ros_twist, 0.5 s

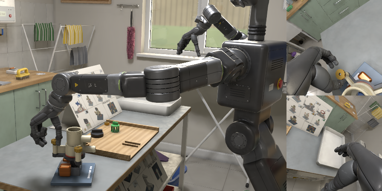R 392 -190 370, 0 0 -100, 100 0 0, 96, tips 15 -12 123, 21 106 124, 4 106 125, -13 107 122, -28 104 102. L 411 650 126, -11 -9 -99, -90 -40 14, 38, tips 15 -18 125, 24 -71 125, 6 -70 125, -10 -41 66, -22 -40 59. Base. Camera -451 1283 539, 59 -77 -23, -79 -61 4

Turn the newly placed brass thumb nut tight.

right_twist: {linear: {x: 0.001, y: 0.001, z: 0.000}, angular: {x: 0.00, y: 0.00, z: 0.00}}
right_gripper: {position: 0.096}
right_thumb: {thumb_x: 0.000, thumb_y: 0.000, thumb_z: 0.000}
right_index: {index_x: 0.000, index_y: 0.000, index_z: 0.000}
right_middle: {middle_x: 0.000, middle_y: 0.000, middle_z: 0.000}
right_ring: {ring_x: 0.000, ring_y: 0.000, ring_z: 0.000}
right_little: {little_x: 0.000, little_y: 0.000, little_z: 0.000}
left_twist: {linear: {x: 0.047, y: 0.000, z: 0.000}, angular: {x: 0.00, y: 0.00, z: 0.00}}
left_gripper: {position: 0.031}
left_thumb: {thumb_x: 0.000, thumb_y: -0.009, thumb_z: -0.001}
left_index: {index_x: 0.000, index_y: 0.000, index_z: 0.000}
left_middle: {middle_x: 0.000, middle_y: 0.000, middle_z: 0.000}
left_ring: {ring_x: 0.000, ring_y: 0.000, ring_z: 0.000}
left_little: {little_x: 0.000, little_y: 0.000, little_z: 0.000}
cmd_vel: {linear: {x: 0.000, y: 0.000}, angular: {z: 0.000}}
